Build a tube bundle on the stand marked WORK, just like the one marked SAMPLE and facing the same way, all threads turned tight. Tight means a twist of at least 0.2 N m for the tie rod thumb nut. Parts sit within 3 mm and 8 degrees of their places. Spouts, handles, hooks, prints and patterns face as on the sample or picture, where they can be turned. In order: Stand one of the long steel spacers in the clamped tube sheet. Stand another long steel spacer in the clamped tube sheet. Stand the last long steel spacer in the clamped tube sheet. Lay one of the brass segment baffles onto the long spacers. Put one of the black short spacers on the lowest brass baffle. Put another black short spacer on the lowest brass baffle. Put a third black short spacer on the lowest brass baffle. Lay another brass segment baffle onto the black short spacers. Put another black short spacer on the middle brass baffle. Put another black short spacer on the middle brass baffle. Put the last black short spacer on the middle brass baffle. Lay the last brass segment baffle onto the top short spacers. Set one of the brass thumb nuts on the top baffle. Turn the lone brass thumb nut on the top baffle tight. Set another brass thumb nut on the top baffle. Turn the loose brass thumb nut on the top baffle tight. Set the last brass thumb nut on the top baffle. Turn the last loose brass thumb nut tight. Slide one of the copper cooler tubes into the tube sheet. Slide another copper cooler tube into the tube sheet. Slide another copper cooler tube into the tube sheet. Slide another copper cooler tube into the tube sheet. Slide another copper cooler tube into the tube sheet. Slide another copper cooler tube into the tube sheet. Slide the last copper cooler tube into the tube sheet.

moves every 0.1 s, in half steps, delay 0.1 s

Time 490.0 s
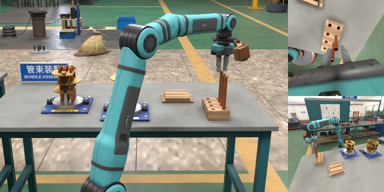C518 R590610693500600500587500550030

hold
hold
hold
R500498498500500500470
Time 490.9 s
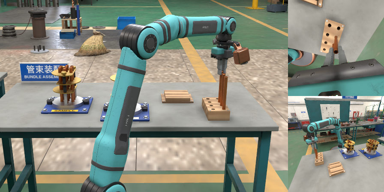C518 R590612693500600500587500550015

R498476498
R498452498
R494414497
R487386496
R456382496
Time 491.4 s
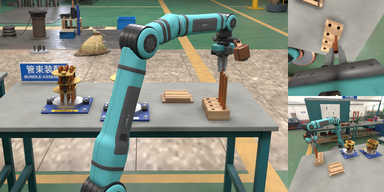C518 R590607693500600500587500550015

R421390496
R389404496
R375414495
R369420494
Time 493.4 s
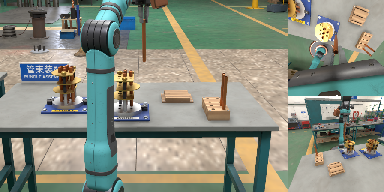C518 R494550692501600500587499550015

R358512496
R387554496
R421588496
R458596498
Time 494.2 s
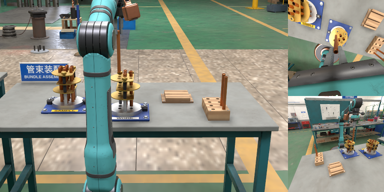C518 R467565692500600500587500550015

hold
hold
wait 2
R501498494
R502500490
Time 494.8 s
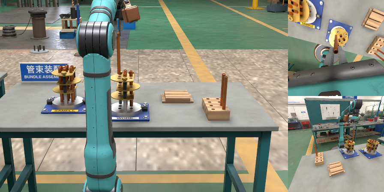C518 R466566692500600500587500550015

R504502487
R503504486
R502508490
R501510494
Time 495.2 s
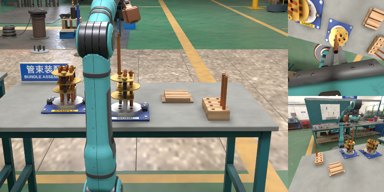C518 R467567690500600500587500550015

R500512498
R500512498
R498512498
R499510496
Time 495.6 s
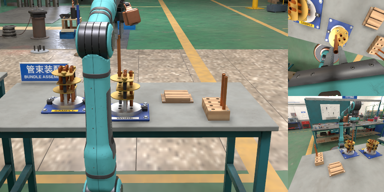C518 R467569690500600500587500550015

hold
hold
hold
hold
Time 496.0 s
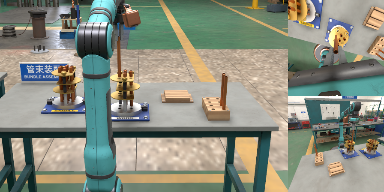C518 R467571690500600500587500550015

R500516498
R500540498
R500568498
R501586496
R501598496
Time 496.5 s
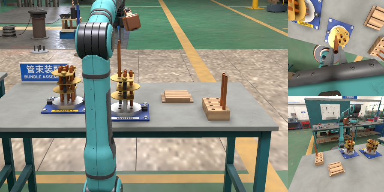C518 R467576690500600500587500550015

R501602496
R500604498
R498604498
R498602498
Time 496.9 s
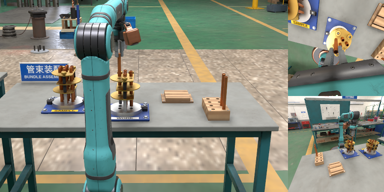C518 R467592690500600500587500550015

R499594496
R501574496
R500550498
R500526498
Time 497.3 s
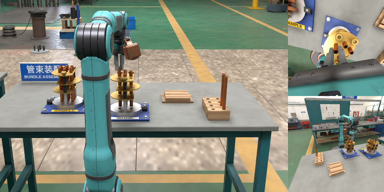C518 R467608690500600500587500550015

hold
hold
hold
R500500498500500500510
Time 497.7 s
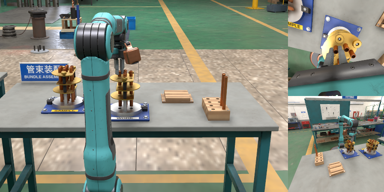C518 R467611690500600500587500550015

R500500498500500500506
hold
hold
R498494498
R498478498
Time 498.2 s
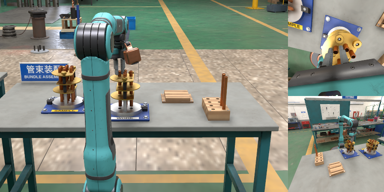C518 R467612690500600500587500550021

R503456496
R523430496
R550414495500500500509
R583420491
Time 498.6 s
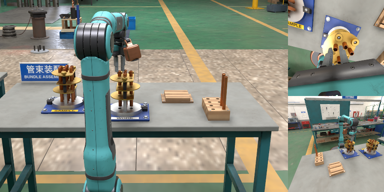C518 R468608690500600500587500550021

R612440490
R630462487
R641476487
R643488485
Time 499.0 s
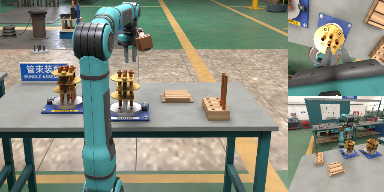C518 R483596689500600500587500550030

R645494484
R645498484
R645502484
R647504486
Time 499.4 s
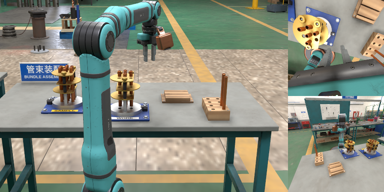C518 R506595687499600500587501550030

R647506484
R647508486
R645510484
R645510486
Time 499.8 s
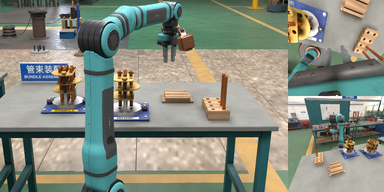C518 R529595685499600500587501550030

R645510486
R645512486
R645512486
R645514486
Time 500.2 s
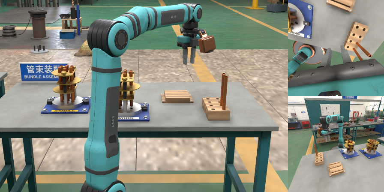C518 R552597683499600500587501550030

R645514486
R643514487
R634516488
R609518492
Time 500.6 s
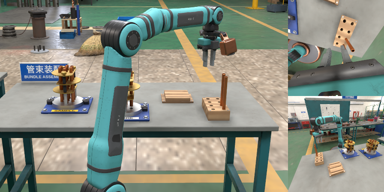C518 R572599682499600500587500550030

R579520492
R544514494
R521508496
hold
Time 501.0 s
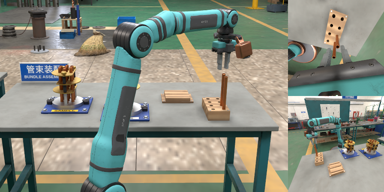C518 R590603680500600500587500550030

R500498498500498500500
hold
hold
hold
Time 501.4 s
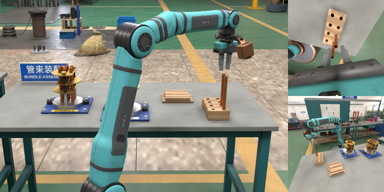C518 R591604680500600500586500551030

R498510498
R498524498
R498538498
R498542498
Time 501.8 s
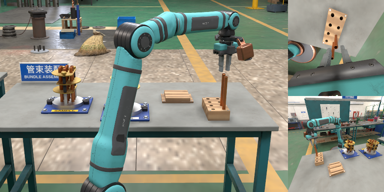C518 R591606680500600500586500551030

R498536498
R498526498
hold
hold
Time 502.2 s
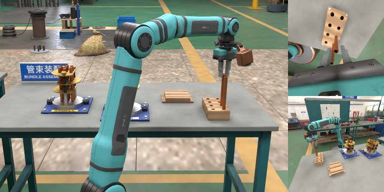C518 R591612680500600500586501551030

R498500498
R498498498500500500470
hold
hold
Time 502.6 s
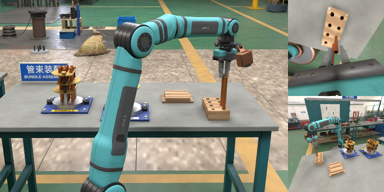C518 R591612680500600500586500551016

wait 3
R499478496
R499456496
R498420498
R492392499
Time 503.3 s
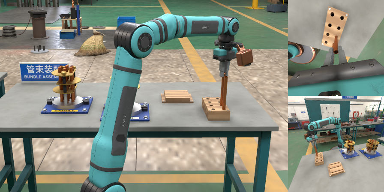C518 R591611680499600500586501551015

R467382500
R439384501
R408400504
R387416504
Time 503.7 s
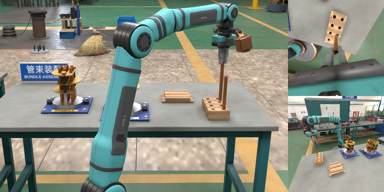C518 R587594681500600500586501551015

R373432505
R367442502
R364450501
R361454503
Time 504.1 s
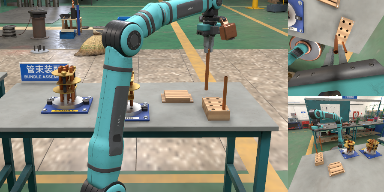C518 R571583682500600500586500551015

R361458503
R359460503
R360464501
R358464500
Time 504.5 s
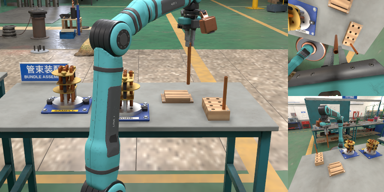C518 R546576683500600500586500551015

R358468500
R358468500
R358470500502500500500
R358472498
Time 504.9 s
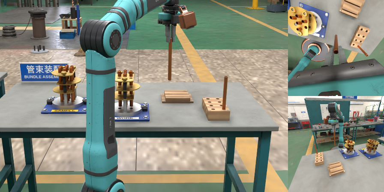C518 R524571684500600500586500551015

R356474498
R356474498
R358476498
R366480498
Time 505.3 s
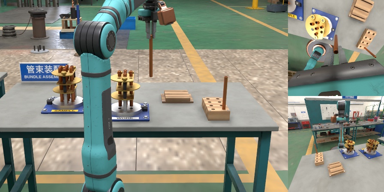C518 R502567684501600500586499551015

R391492498
R419502497
R452504497
hold
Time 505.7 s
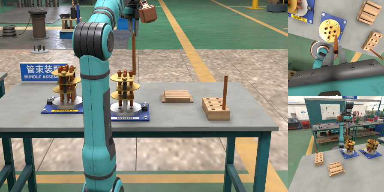C518 R483565684500600500586499551015

hold
hold
R498498498
hold
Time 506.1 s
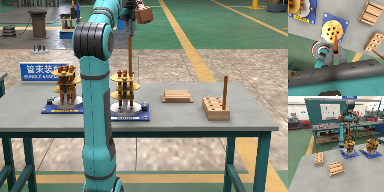C518 R480566684500600500586500551015

hold
R501498492
R502500488
R503502484
R503504486
R502508490
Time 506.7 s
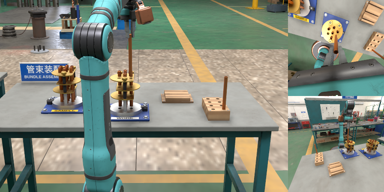C518 R481566683500600500586500551015

R501510494
R501512496
R500512498
R498512498
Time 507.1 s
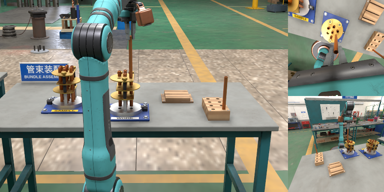C518 R481568682500600500586500551015

R498510498
hold
hold
hold
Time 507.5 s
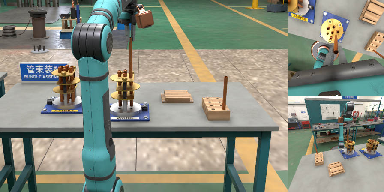C518 R481570682500600500586500551015

hold
R501516496
R501540496
R500566498
R498586498
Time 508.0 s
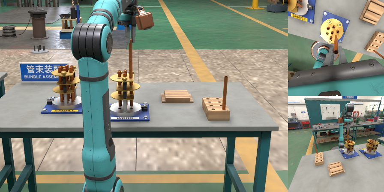C518 R481573682500600500586500551015

R498598498
R498604498
R500606498
R501604496
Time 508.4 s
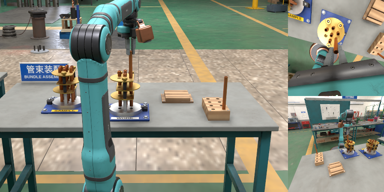C518 R481588682500600500586500551015

R499602496
R499594496
R498574498
R500550498
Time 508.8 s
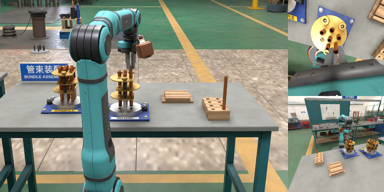C518 R481605682500600501586500551015

R500526498
hold
hold
hold
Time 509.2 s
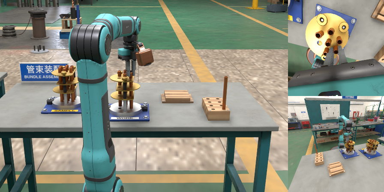C518 R481611682500600500586500551015

R498498498500502500510
R498498498500502500506
hold
hold
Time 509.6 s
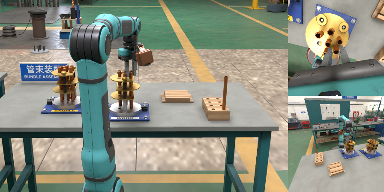C518 R481611682500600500587500550025

hold
hold
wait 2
R500494498
R500478498
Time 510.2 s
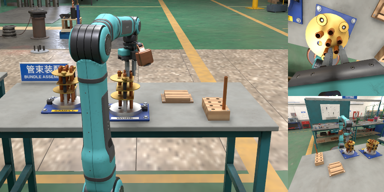C518 R481611682500600500587500550021

R505458497
R521432496
R546416494500500500509
R579420490
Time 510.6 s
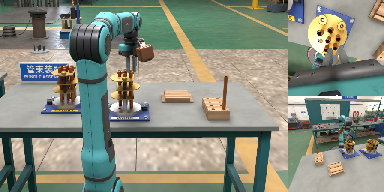C518 R483605682500600500587500550021

R608438485
R627462483
R638480480
R642494481
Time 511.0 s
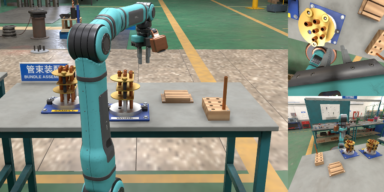C518 R496596680499600500587500550030

R644502480
R644508478
R642512477
R642514477
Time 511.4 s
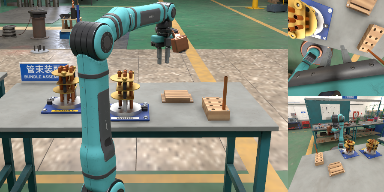C518 R522596677499600500587501550030

R642516477
R642516477
R642516477
R642516477
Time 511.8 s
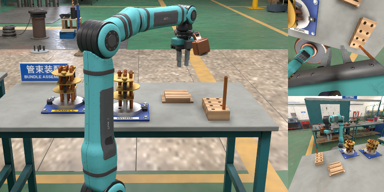C518 R544598674499600500587501550030

R644514478
R642514477
R642512477
R640510477
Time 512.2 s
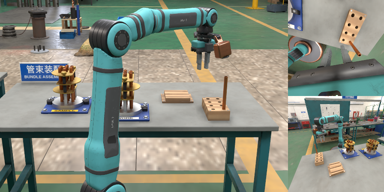C518 R567601671499600500587501550030

R634508478
R609508483
R577510488
R544508492
